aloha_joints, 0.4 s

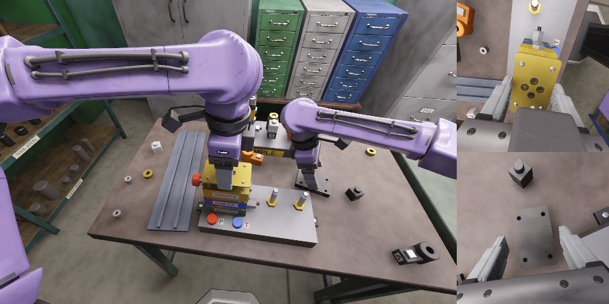R joints 111 36 68 98 -33 -133 35, 480 -224 50, -15 -44 -89, -95 32 0, 78. L joints 131 27 82 109 -18 -109 21, 366 27 197, 0 1 -100, -100 5 0, 61. Torso joints 642. Base. Camera 129 6 517, 67 5 -74, 8 -100 0
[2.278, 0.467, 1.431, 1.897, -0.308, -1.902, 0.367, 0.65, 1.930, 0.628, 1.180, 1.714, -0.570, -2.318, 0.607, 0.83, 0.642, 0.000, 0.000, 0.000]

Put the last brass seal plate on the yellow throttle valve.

[2.267, 0.470, 1.427, 1.908, -0.327, -1.886, 0.361, 0.54, 1.930, 0.627, 1.180, 1.712, -0.571, -2.318, 0.606, 0.83, 0.642, 0.000, 0.000, 0.000]
